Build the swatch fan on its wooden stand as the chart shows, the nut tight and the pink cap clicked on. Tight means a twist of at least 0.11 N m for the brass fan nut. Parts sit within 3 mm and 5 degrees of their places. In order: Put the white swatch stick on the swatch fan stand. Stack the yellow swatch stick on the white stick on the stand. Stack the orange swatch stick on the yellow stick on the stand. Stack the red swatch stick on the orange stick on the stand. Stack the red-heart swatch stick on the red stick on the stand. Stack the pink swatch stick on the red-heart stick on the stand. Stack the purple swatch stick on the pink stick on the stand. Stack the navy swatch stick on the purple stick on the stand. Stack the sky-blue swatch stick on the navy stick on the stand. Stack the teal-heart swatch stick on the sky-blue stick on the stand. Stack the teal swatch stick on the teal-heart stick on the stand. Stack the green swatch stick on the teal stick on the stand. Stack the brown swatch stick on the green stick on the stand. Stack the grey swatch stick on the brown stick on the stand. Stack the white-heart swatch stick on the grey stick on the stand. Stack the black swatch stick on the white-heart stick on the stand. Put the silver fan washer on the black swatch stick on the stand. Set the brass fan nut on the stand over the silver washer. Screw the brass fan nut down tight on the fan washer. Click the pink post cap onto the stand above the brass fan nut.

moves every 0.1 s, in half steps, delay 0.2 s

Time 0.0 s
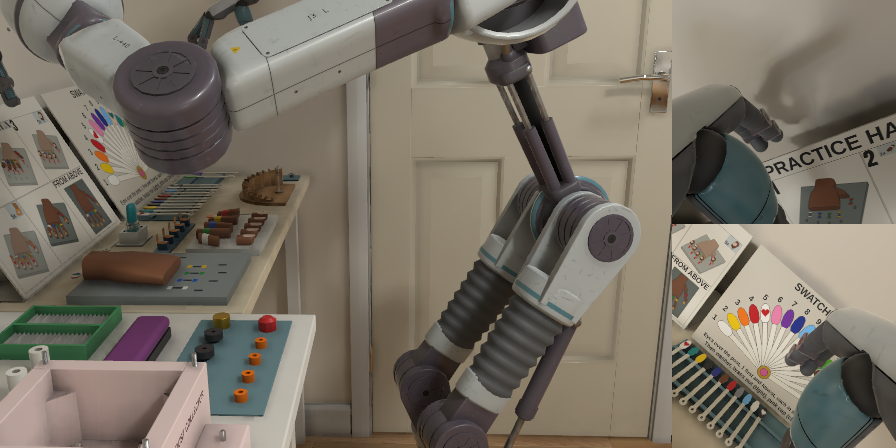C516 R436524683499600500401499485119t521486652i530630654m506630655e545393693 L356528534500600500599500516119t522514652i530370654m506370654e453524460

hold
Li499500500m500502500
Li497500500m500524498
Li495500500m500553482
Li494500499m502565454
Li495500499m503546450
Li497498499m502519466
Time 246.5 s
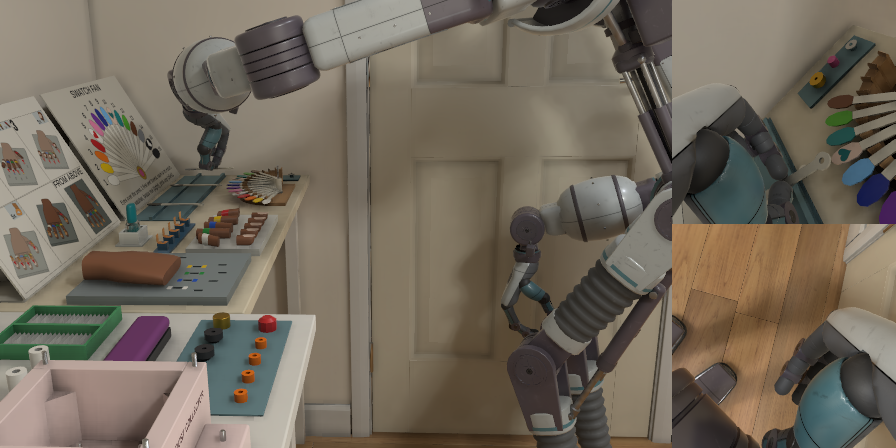C516 R619687667558577475428563529037t521529653i530587655m506587654e709584652 L420589685482598506485503401000t524454634i527431636m509445586e474517558

L462528499501474506500
L479544499499484504500
L493548500
L499542502
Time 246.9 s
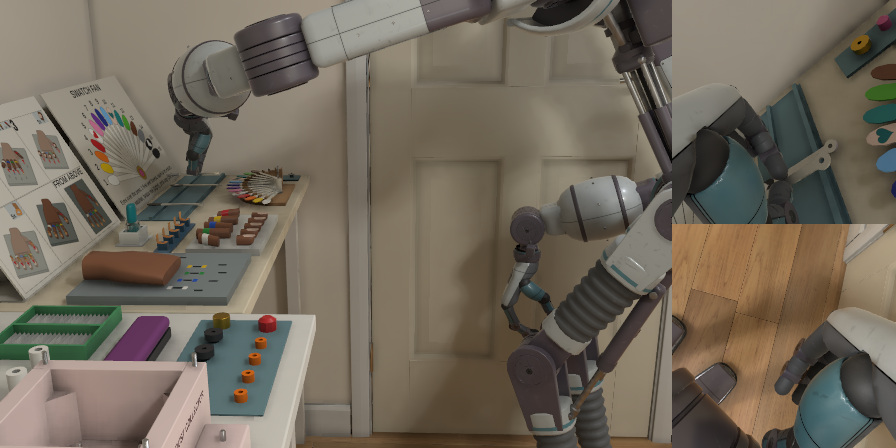C516 R619687667558577475428563529037t521529653i530587655m506587654e709584652 L411593685478597503507504400000t524454634i527431636m509445586e474516560

L499526502
L500512500
hold
hold
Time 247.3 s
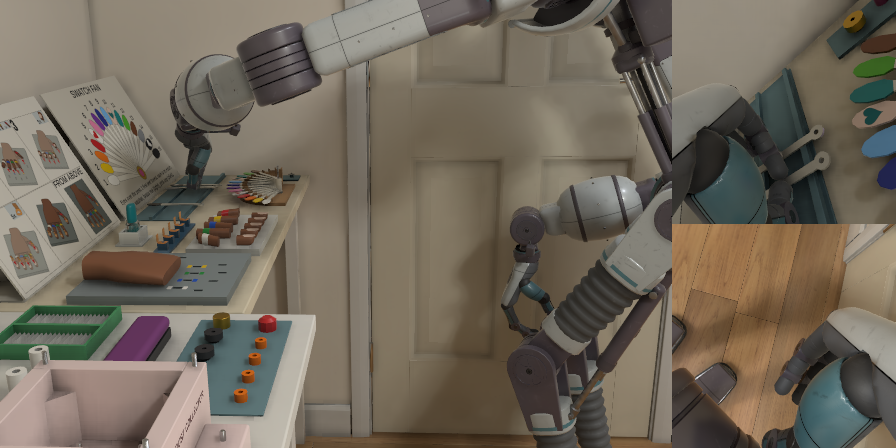C516 R619687668558577475428563529037t521529653i530587655m506587654e709584652 L410601685477597502508504400000t524454634i527431636m509445586e475520562

hold
Lt500498499i500502500
Lt500499500i500501500
Lt500501500i500499500
hold
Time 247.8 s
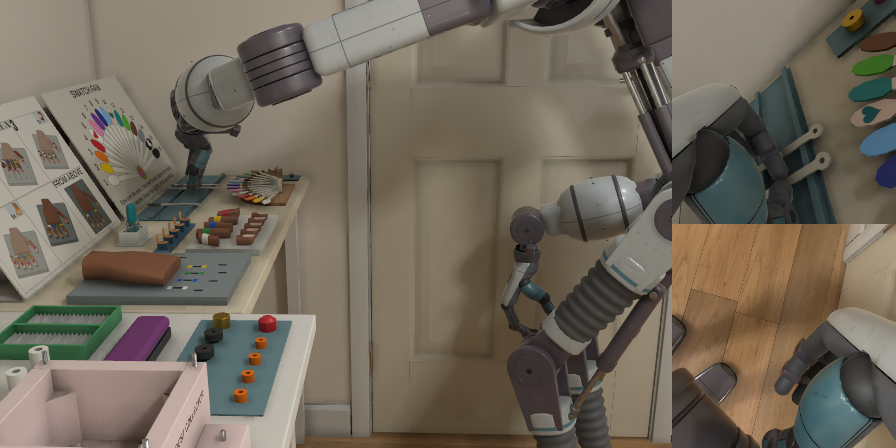C516 R619687668558577475428563529037t521529653i530587655m506587654e709584652 L410601685477597503508504400000t524454633i527431636m509445586e475520562

Lt500502500i500498500
Lt500502500i499497500m500500503
Lm500500505
Lm500500503
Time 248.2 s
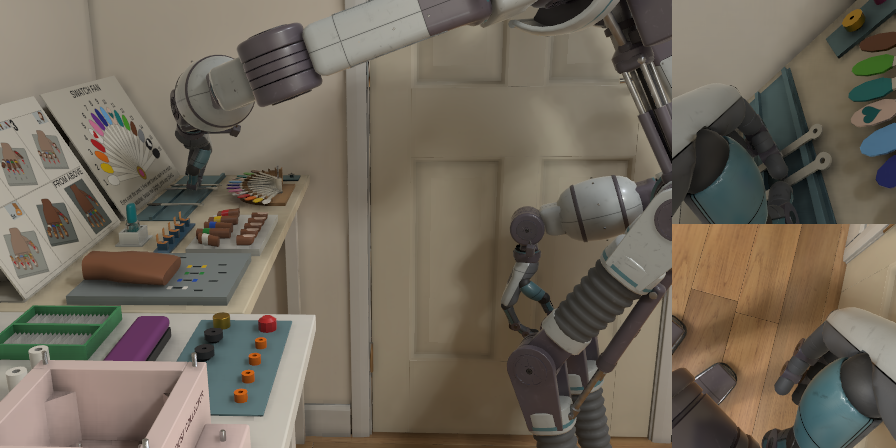C516 R619687668558577475428563529037t521529653i530587655m506587654e709584652 L410601685477597503508504400000t524455634i527429636m509445586e475520562

L500498500m500500503
L500486500
L500472500m500500502
L500460500501502496500m500500502e493478496
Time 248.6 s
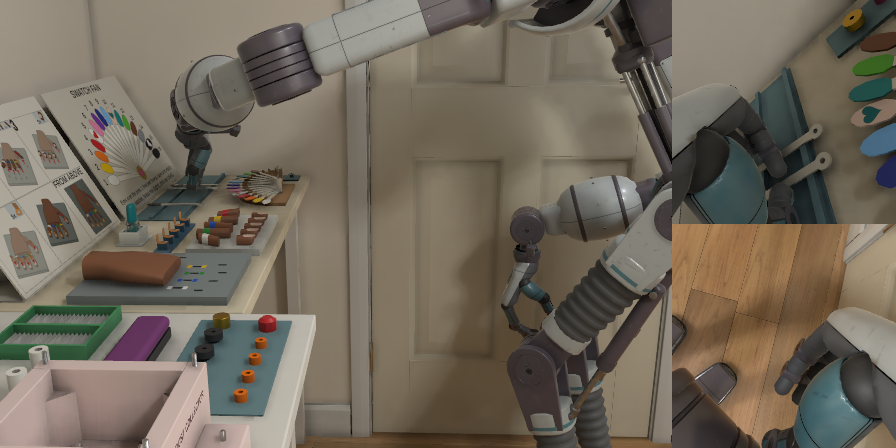C516 R619687668558577475428563529037t521529653i530587655m506587654e709584652 L410601685477597503508504400000t524457634i527427636m509445590e475520562

L501458498500504488500
L497470501499506480500
L496490502499508476500
L496506502499508476500
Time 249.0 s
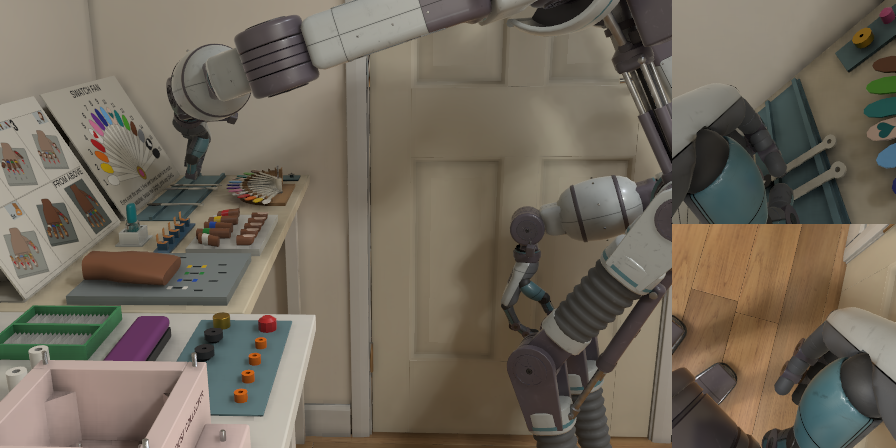C516 R619687667558577475428563529037t521529653i530587655m506587654e709584652 L410593685480598503506505400000t524457634i527427636m509446593e474516561

L497514501499506480500
L499520502499504487500
L500524500
L500516500
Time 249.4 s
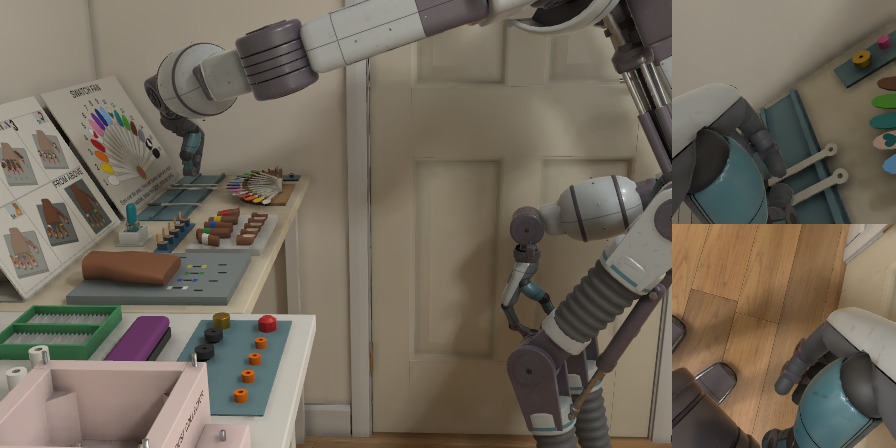C516 R619687668558577475428563529037t521529653i530587655m506587654e709584652 L410594686498600503501503400000t524457634i527427636m509445593e474520569

L500506500
hold
hold
L498508499501496498500
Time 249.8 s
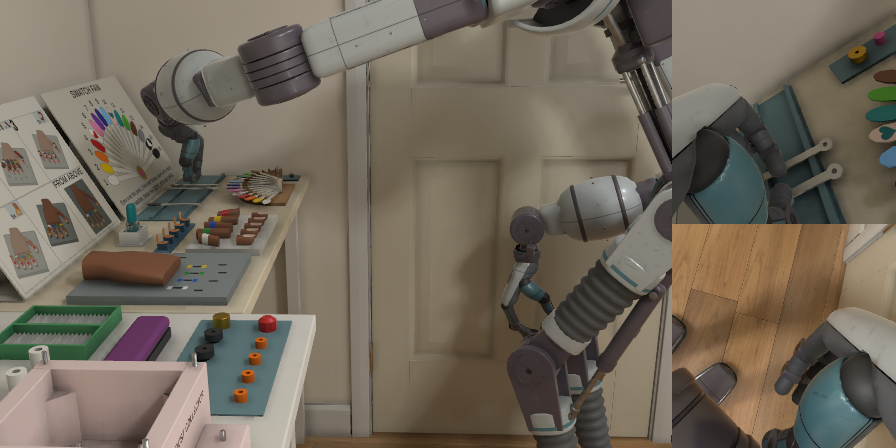C516 R619687668558577475428563529037t521529653i530587655m506587654e709584652 L410597686499600503501503400000t524457634i527427636m509445593e474521570

L498516499501494498500
L498520499
L500516500
L500512500
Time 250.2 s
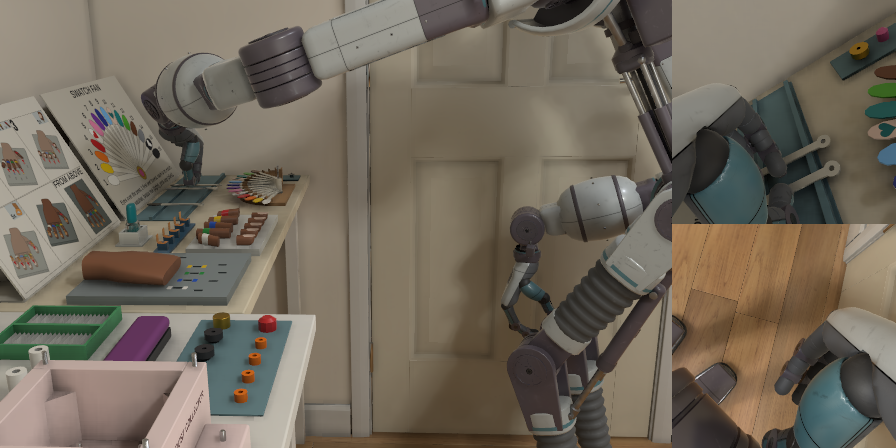C516 R619687667558577475428563529037t521529653i530587655m506587654e709584652 L410599685500600503504503400000t524457634i527427636m509445593e474522570

L500508500
L500506500
hold
hold
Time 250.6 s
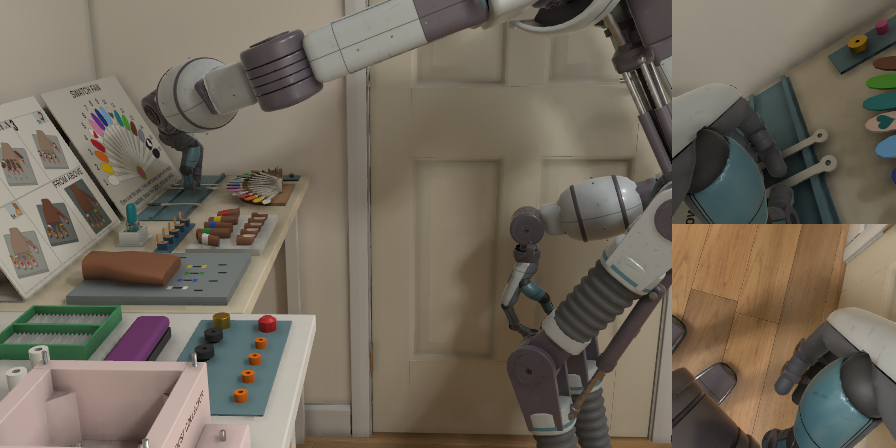C516 R619687668558577475428563529037t521529653i530587655m506587654e709584652 L410601685500600503504503400000t524457634i527427636m509445593e475523570

L500502500
hold
hold
hold
Lt500498500i500503500
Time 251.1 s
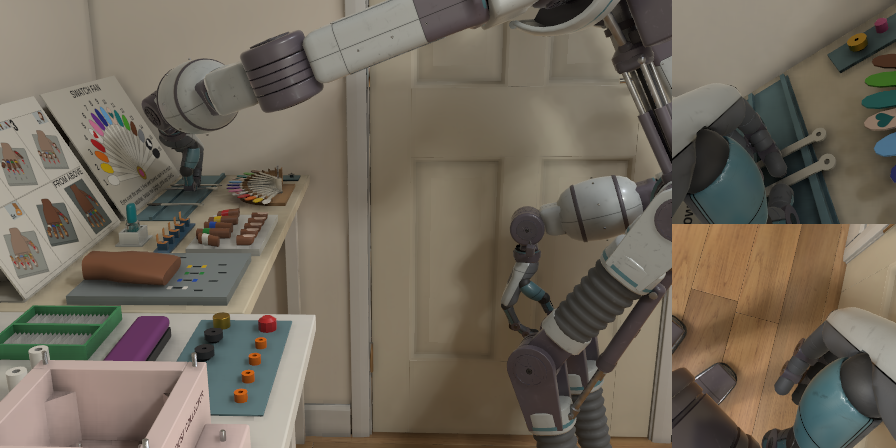C516 R619687668558577475428563529037t521529653i530587655m506587654e709584652 L410602685500600503504503400000t524457634i527427636m509445593e475523570

Lt501495500i501506500
L500498500t500495500
Lt500495500i501505500
Lt500499498i500502498m500500499
Lm500500496
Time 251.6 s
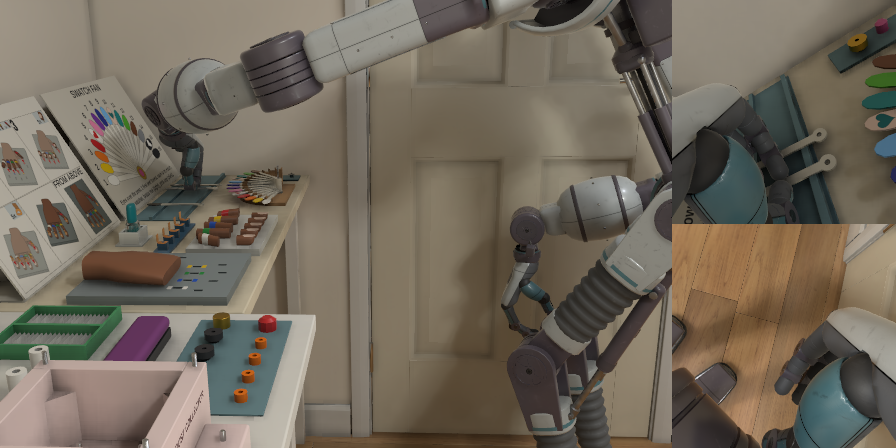C516 R619687668558577475428563529037t521529653i530587655m506587654e709584652 L410601685500600503504503400000t524454634i527431637m509445593e475523570

hold
Lm500500496
Lm500500496
hold
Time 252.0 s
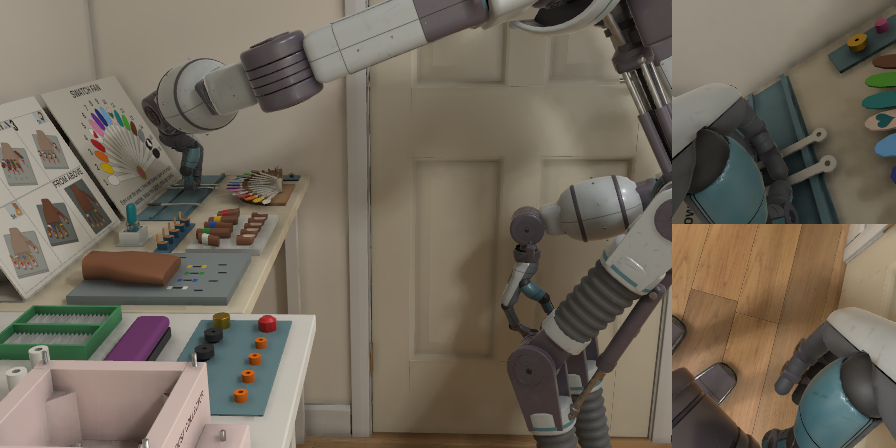C516 R619687668558577475428563529037t521529653i530587655m506587654e709584652 L410602685500600503504503400000t524454633i527431635m509445589e475523570

hold
L500488500e496486499
L502472501
L507454500500504500500
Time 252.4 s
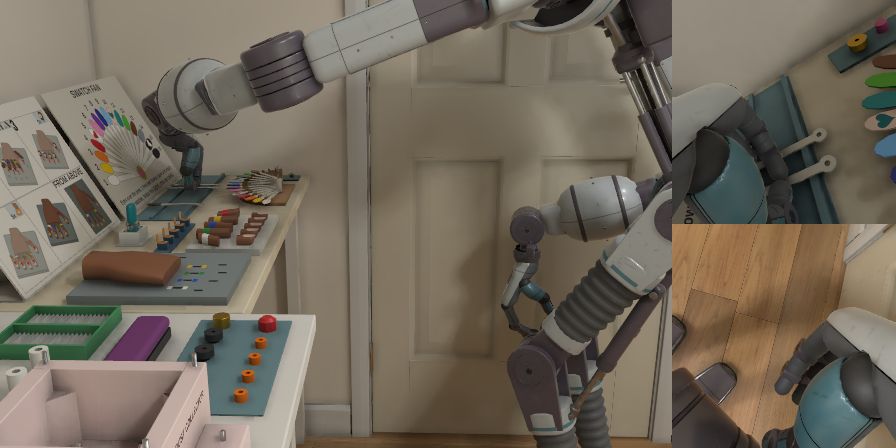C516 R619687668558577475428563529037t521529653i530587655m506587654e709584652 L410602685500600503504503400000t524454633i527431635m509445586e475523570

L518446498498508499500
L530430498500514500500
L543424500499522502500
L552436501499532502500e494472484
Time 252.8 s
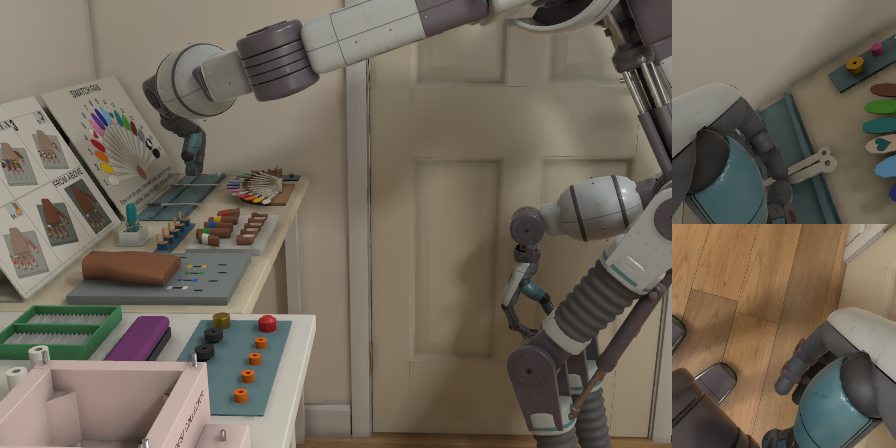C516 R619687668558577475428563529037t521529653i530587655m506587654e709584652 L414589685500600503498503400000t524454633i527431635m509445586e473517566

L555454500500536500500
L554476502500538500500
L549488501500540500500
L548496500500540500500
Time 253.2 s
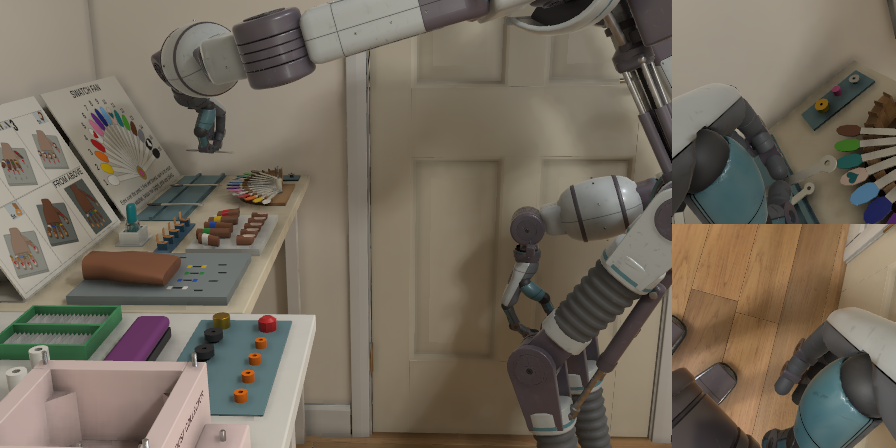C516 R619687667558577475428563529037t521529653i530587655m506587654e709584652 L425578685498600503473503404000t524454633i527431635m509445586e473513563

L548498500500538500500
L549498501500538500500e497500515
L549498501500540500500e499500516
L549496501500540500500e500502519
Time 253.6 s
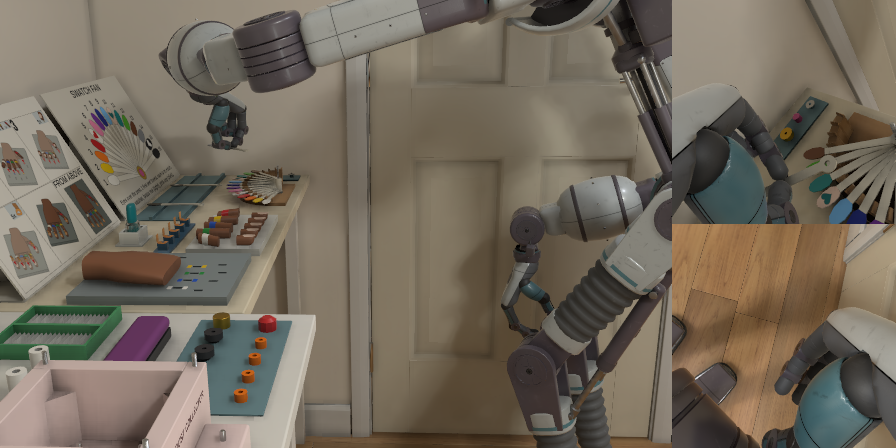C516 R619687668558577475428563529037t521529653i530587655m506587654e709584652 L435578685498600504450503414000t524454633i527431635m509445586e473515565

L548498500499538502500e498500518
L546500499500536500500e499500516
L545500501500534500500
L544502502500528500500
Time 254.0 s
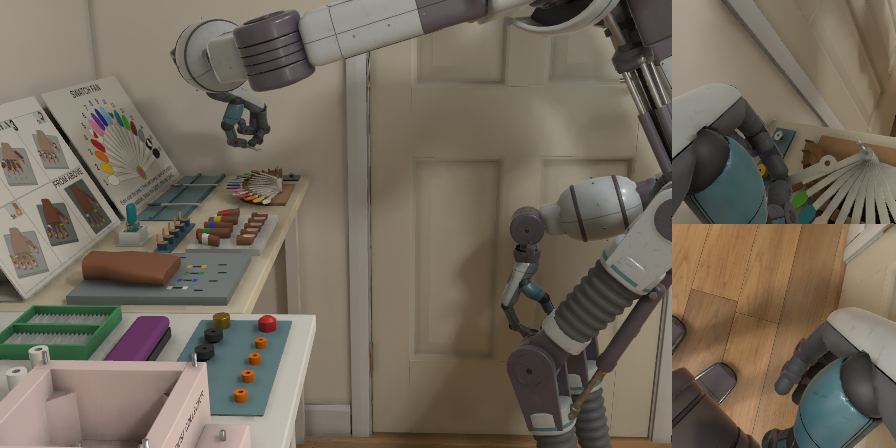C516 R619687667558577475428563529037t521529653i530587655m506587654e709584652 L445577685497600505427502431000t524454633i527431635m509445586e472515567

L542508501500522500500
L534512499
L527512499498504499500
hold
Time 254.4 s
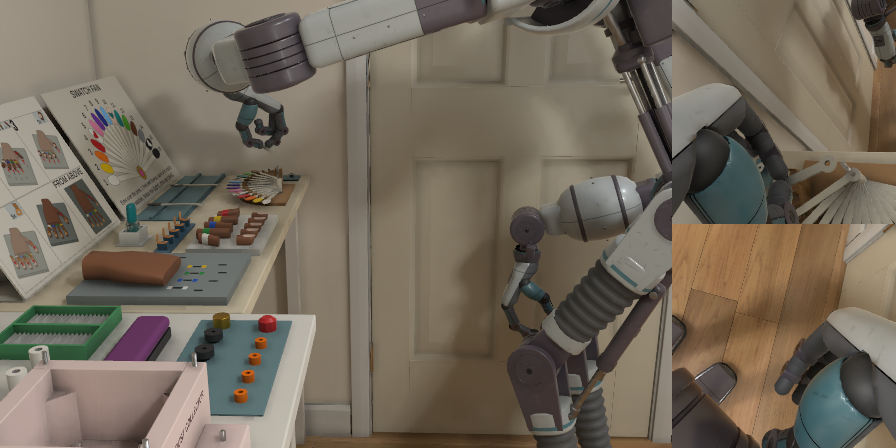C516 R619687668558577475428563529037t521529653i530587655m506587654e709584652 L454578686498600506416502446000t524454633i527431635m509445586e473516569

L504502501
hold
hold
L500510500
L500520500
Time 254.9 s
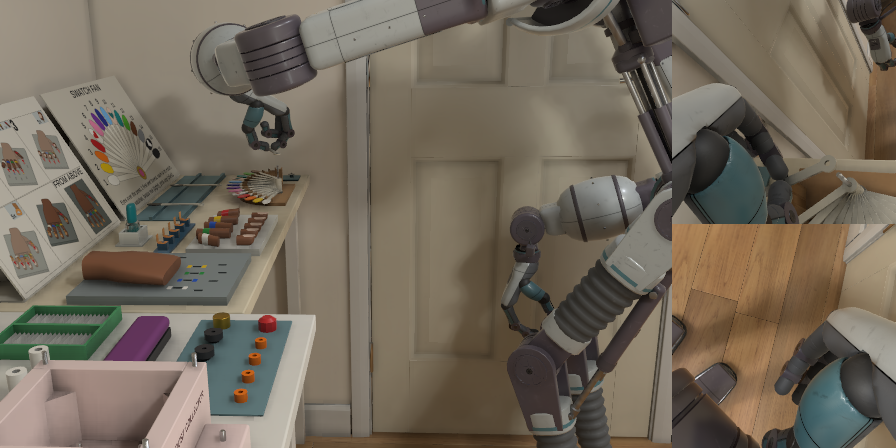C516 R619687668558577475428563529037t521529653i530587655m506587654e709584652 L457579686498600506415502447000t524454633i527431635m509445586e473517569

L500524500502502501500
L502520501
L502516501
L500512500
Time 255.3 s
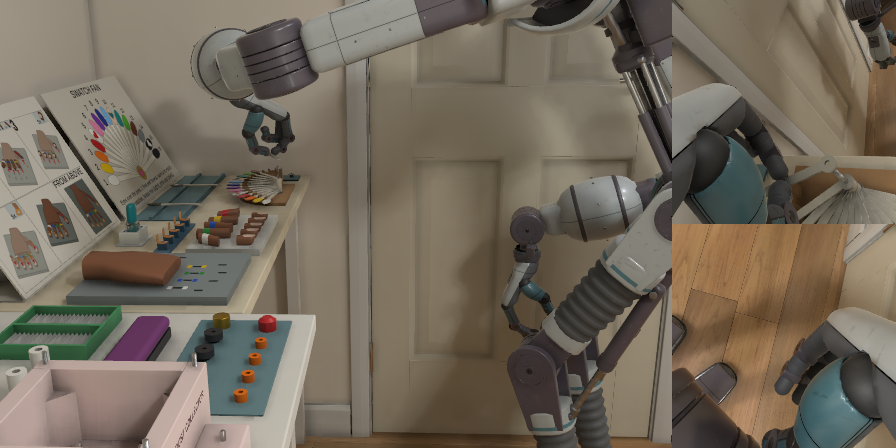C516 R619687668558577475428563529037t521529653i530587655m506587654e709584652 L457583686498600506415502447000t524454633i527431635m509445586e473518569

L500510500
L500508500e499496502
hold
L502502501
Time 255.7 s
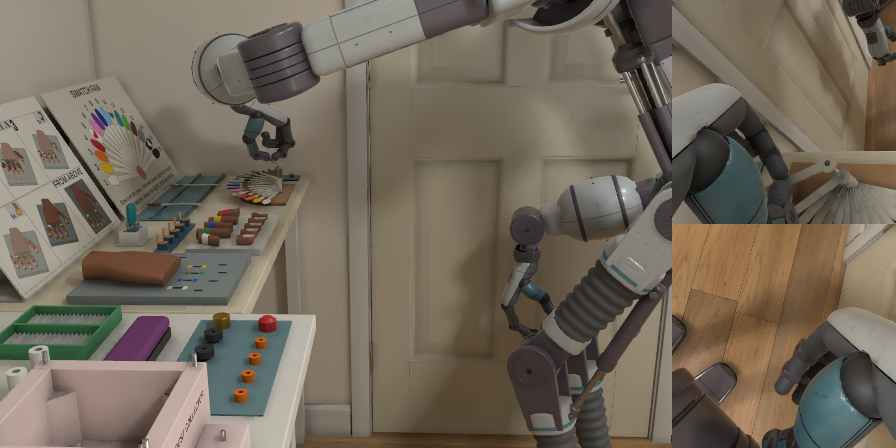C516 R619687668558577475428563529037t521529653i530587655m506587654e709584652 L457586686498600506415502448000t524454633i527431635m509445586e474519570

L501502503
L497502501
hold
L498502496
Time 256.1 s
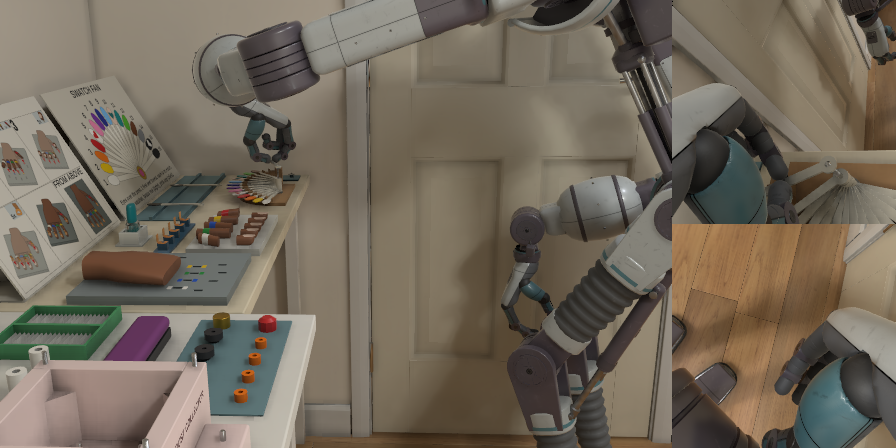C516 R619687667558577475428563529037t521529653i530587655m506587654e709584652 L457586686498600506415502448000t524454633i527431635m509445586e474519570

L499502497
L503502499
hold
L502502501
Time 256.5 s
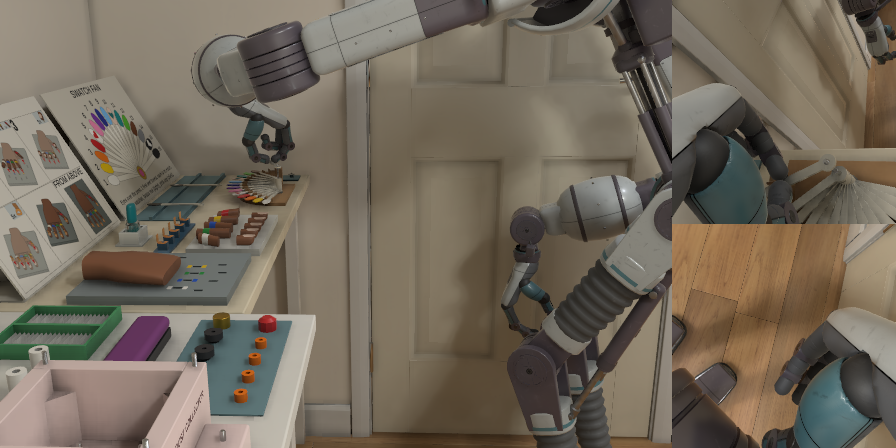C516 R619687668558577475428563529037t521529653i530587655m506587654e709584652 L457587685498600506415502448000t524454633i527431635m509445586e474519570

L499504502
L499504502
L500502500
hold
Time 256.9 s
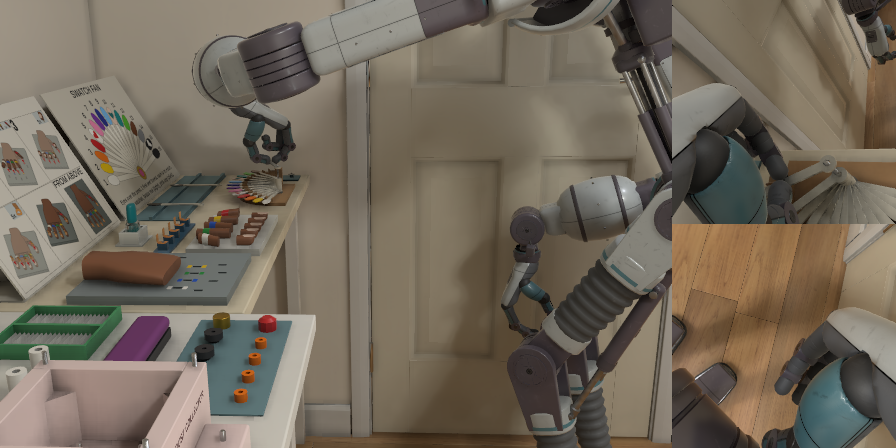C516 R619687668558577475428563529037t521529653i530587655m506587654e709584652 L457587686498600506415502448000t524454633i527431635m509445586e474520570

hold
L498506499501498496500
L498512499501498491500
L498524499501498491500
L498532499502500494500
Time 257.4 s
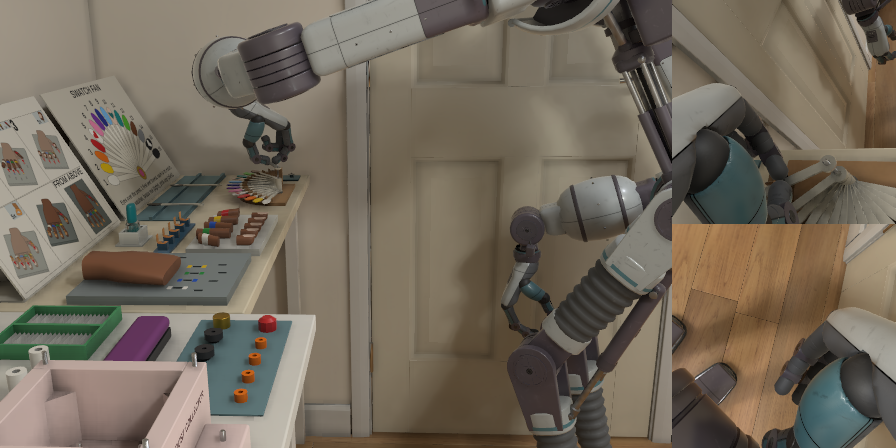C516 R619687668558577475428563529037t521529653i530587655m506587654e709584652 L457588686499600506415503447000t524454633i527431635m509445586e474520570

L500524500
L500510500
L500504500
hold
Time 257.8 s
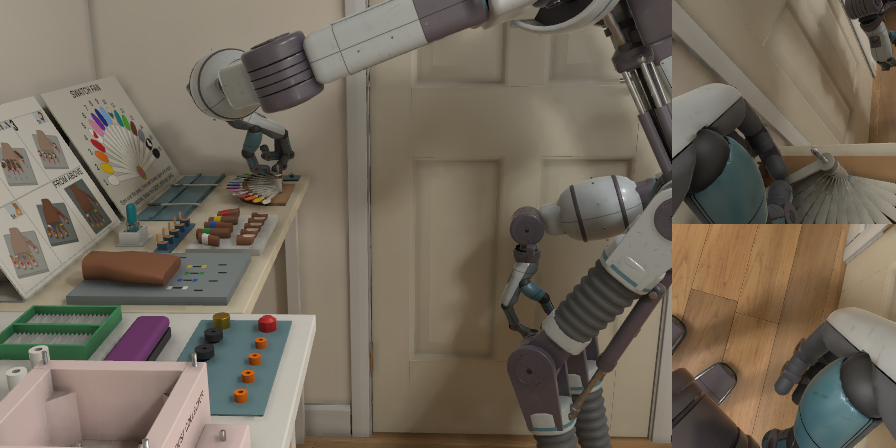C516 R619687667558577475428563529037t521529653i530587655m506587654e709584652 L457593686504600507415508447000t524454633i527431635m509445586e475524571

hold
hold
L500500500t501499500i500501500
Lt500501500i500501500
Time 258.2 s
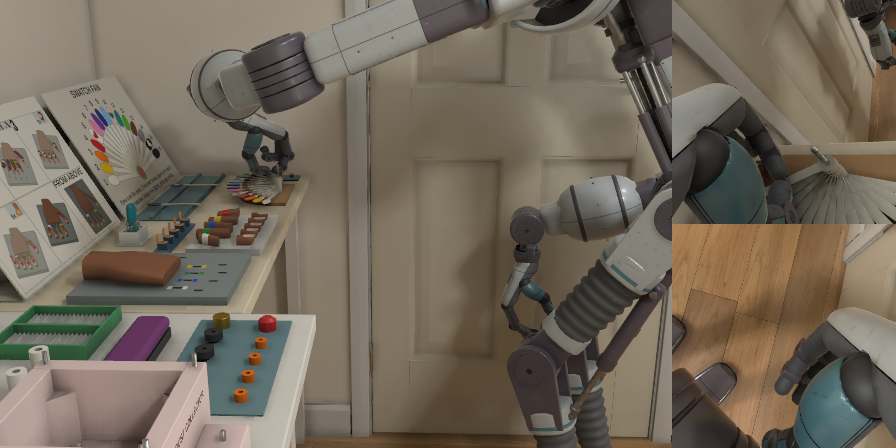C516 R619687668558577475428563529037t521529653i530587655m506587654e709584652 L457594686504600507415507447000t524454633i527431635m509445586e475524572

Li500499500
Lt500501500
Lt500501500i500498500
Lt500502500i500498500
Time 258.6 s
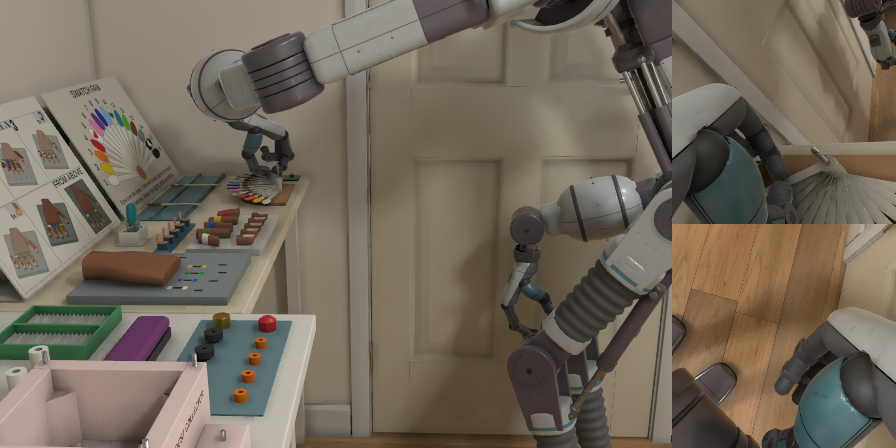C516 R619687668558577475428563529037t521529653i530587655m506587654e709584652 L457594686504600507415507447000t524455633i527431635m509445586e475524571

Lt500502500
Lt500502500
L500492500
L500478500
L498460499500498500500t500500501i499498500m500500502e492478490
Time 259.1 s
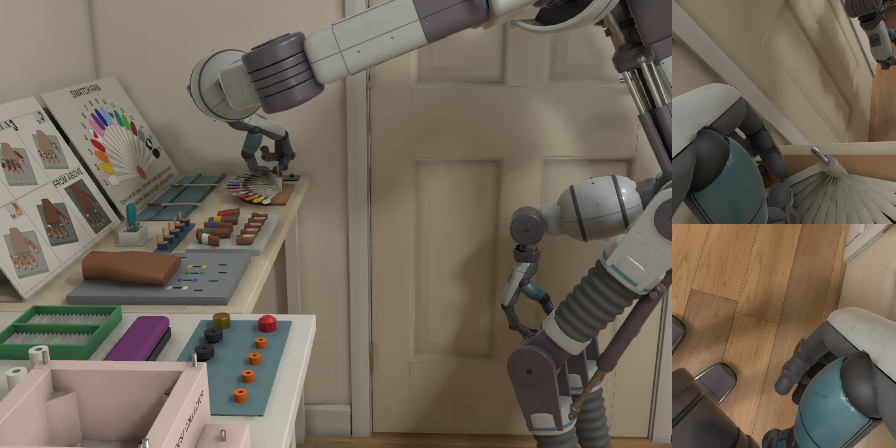C516 R619687668558577475428563529037t521529653i530587655m506587654e709584652 L457593686504600507415507447000t524457632i527429635m509445586e475524571

L496446499500496500500t500499501m500500505e489472491
L486444503500490500500m500500505e491474492
L471454508498480499500
L458472509498470499500m500500502
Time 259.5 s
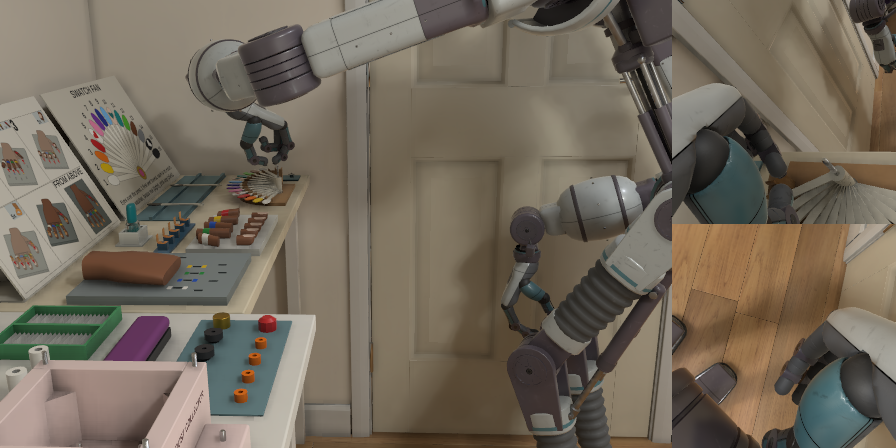C516 R619687667558577475428563529037t521529653i530587655m506587654e709584652 L457586685504600507416507446001t524458633i527427635m509446588e474520570

L451488509498466499500
L450498508497464501500
L451500509499464502500m499500501
L453500510500464500500e498492492
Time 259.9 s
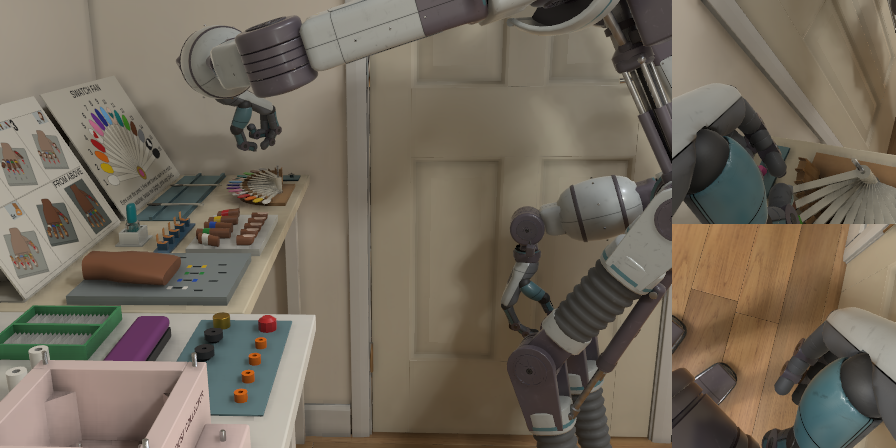C516 R619687668558577475428563529037t521529653i530587655m506587654e709584652 L449579687503600507429507430000t524457633i527427636m509446592e473517568

L453502510500464500500
L452502512499464502500
L452502512499464502500
L452500512500464500500
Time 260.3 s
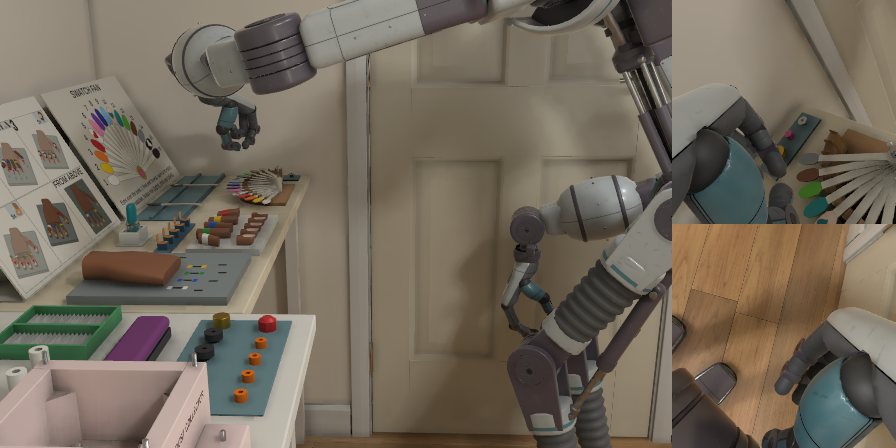C516 R619687668558577475428563529037t521529653i530587655m506587654e709584652 L438579689502600506450506414000t524457633i527427636m508446593e473516567

L453502510500464500500
L450504511497466501500e497488505
L450506511497466501500e495486508
L452522512500468500500e498498513
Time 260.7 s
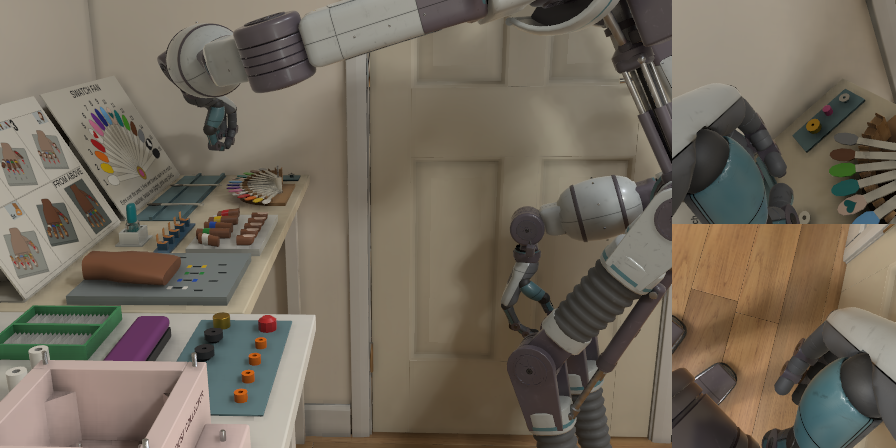C516 R619687667558577475428563529037t521529653i530587655m506587654e709584652 L426579691501600504478504403000t524457633i527427636m508446593e472514568

L452548512500472500500
L458560509499482502500
L472564506501492503500
L482554505
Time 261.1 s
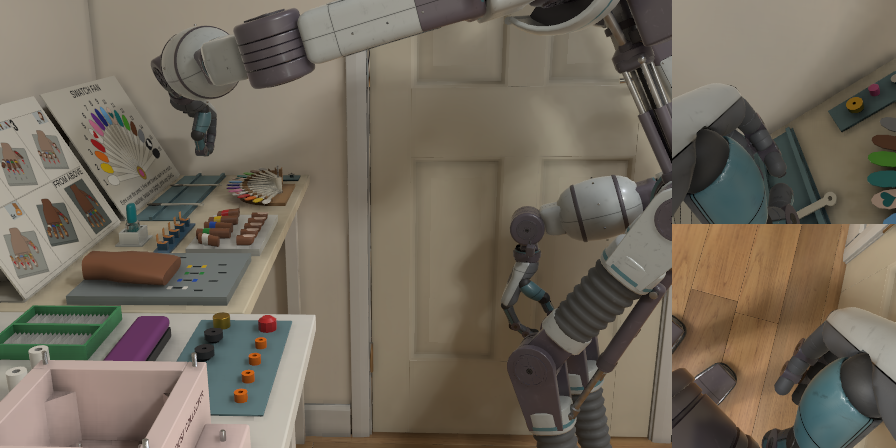C516 R619687668558577475428563529037t521529653i530587655m506587654e709584652 L416584693501600503498503400000t524457633i527427636m508446593e472514572

L489540502
L494526501
hold
hold
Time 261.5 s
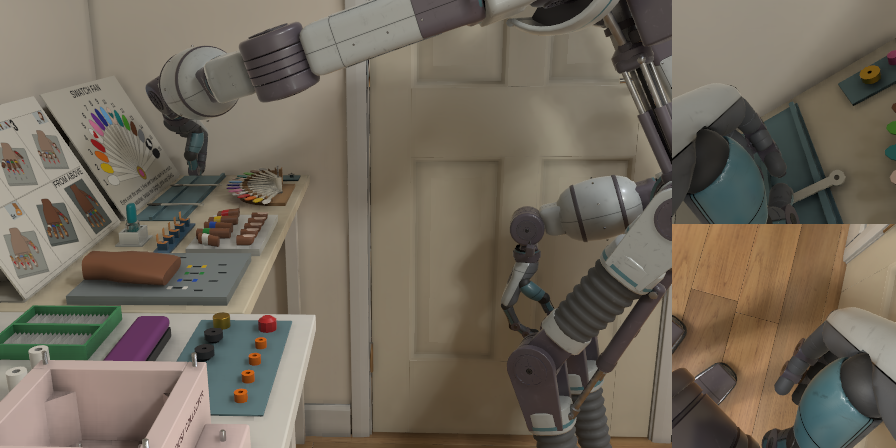C516 R619687668558577475428563529037t521529653i530587655m506587654e709584652 L412596694500600504502504400000t524457633i527427636m508446593e474521577

hold
hold
L500508500498498499500
L500516500
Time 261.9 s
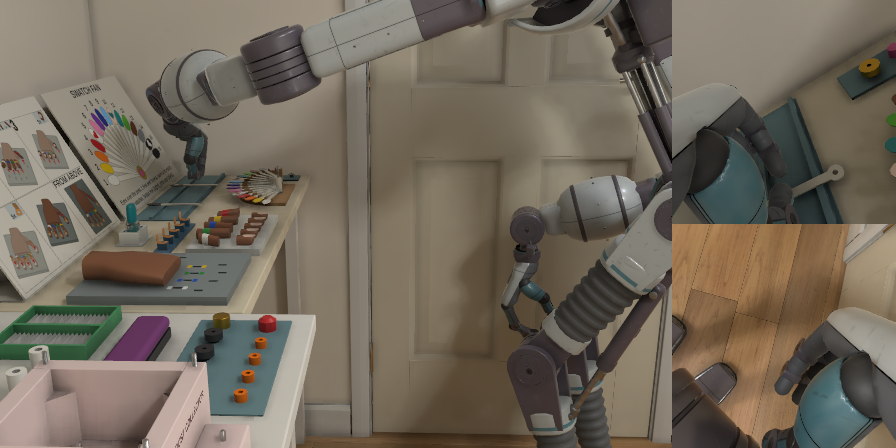C516 R619687668558577475428563529037t521529653i530587655m506587654e709584652 L411597694500600504502504400000t524457633i527427636m508446593e474521577

L501518498
L501516498
L500512500
L500510500
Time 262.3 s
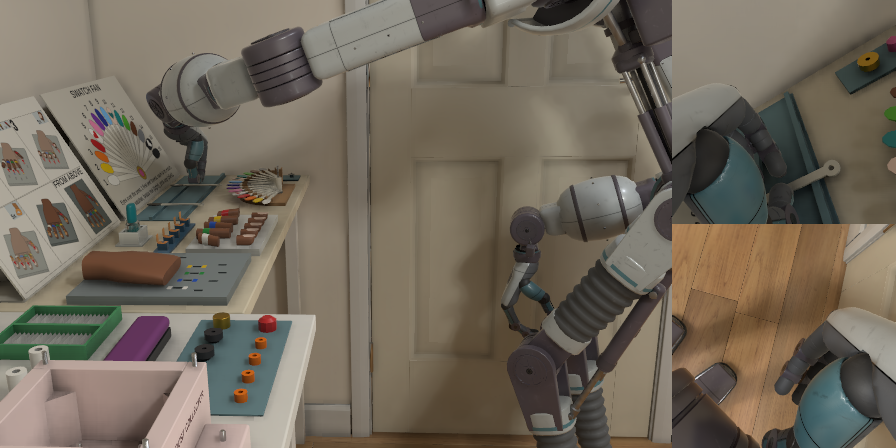C516 R619687668558577475428563529037t521529653i530587655m506587654e709584652 L411600694500600503502503400000t524457633i527427636m508446593e474522578

L500506500
L500504500
hold
hold
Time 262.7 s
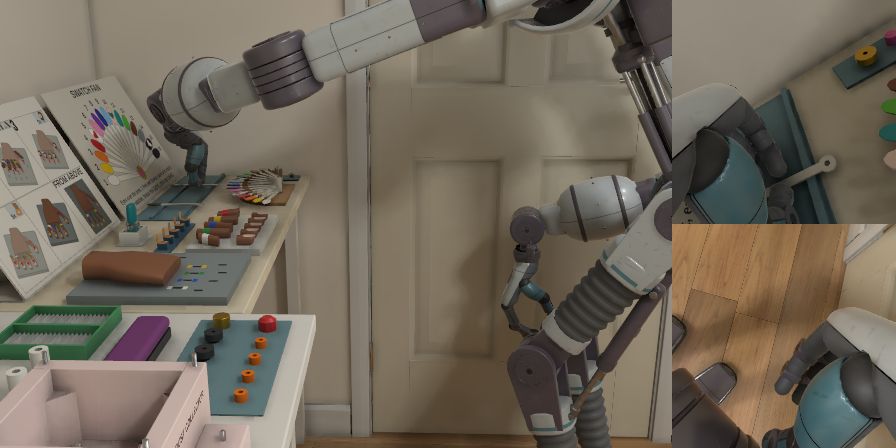C516 R619687668558577475428563529037t521529653i530587655m506587654e709584652 L412602694500600503502503400000t524457633i527427636m508446593e475523579

Lt500496500i500504500
Lt500495500i500505500
Lt501495500i501505500
Lt501496500i501505500
L500502500t500499498i500502498m500500499
Lt500499498i500502498m501500496
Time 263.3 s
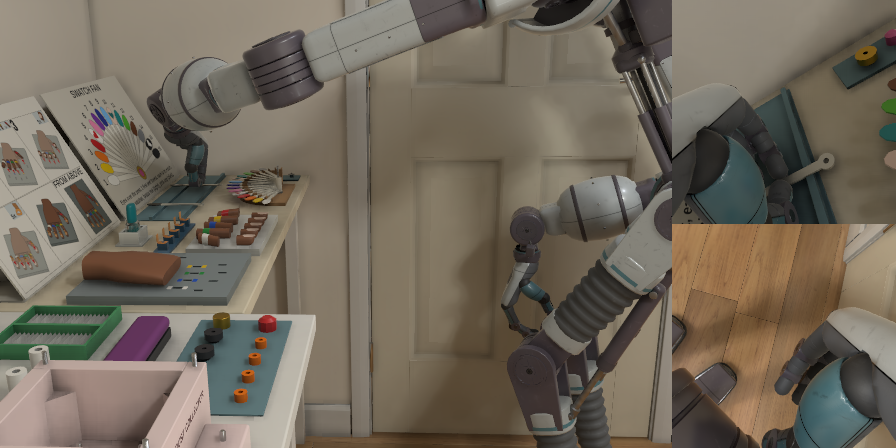C516 R619687668558577475428563529037t521529653i530587655m506587654e709584652 L411602694500600503502503400000t524453634i527430636m508446593e475523579

hold
Lm500500496
Lm500500497
L500494500e495490497
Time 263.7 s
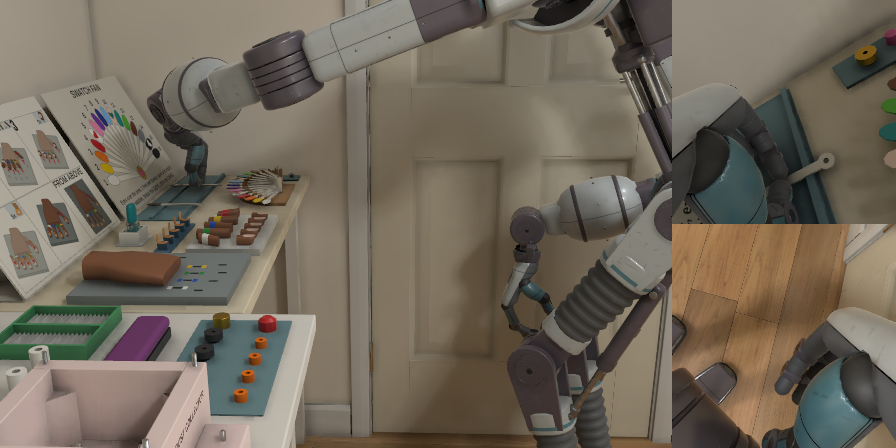C516 R619687668558577475428563529037t521529653i530587655m506587654e709584652 L412602694500600503502503400000t524454633i527431636m509446589e475523579

L500482500
L503466499500502500500
L510452499500506500500
L519440496500512500500
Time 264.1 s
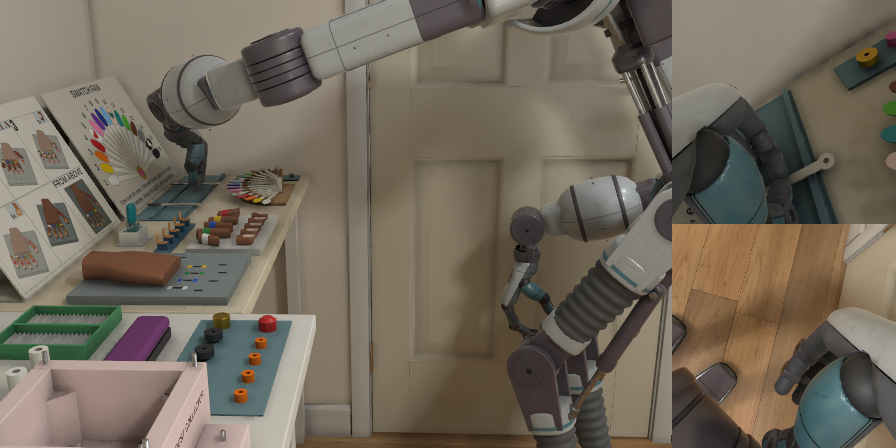C516 R619687668558577475428563529037t521529653i530587655m506587654e709585652 L412599694500600503502503400000t524454633i527431636m509446587e474521577

L533430493500518500500
L543432492499526502500e491468477
L548442493499534502500
L548458493500536500500
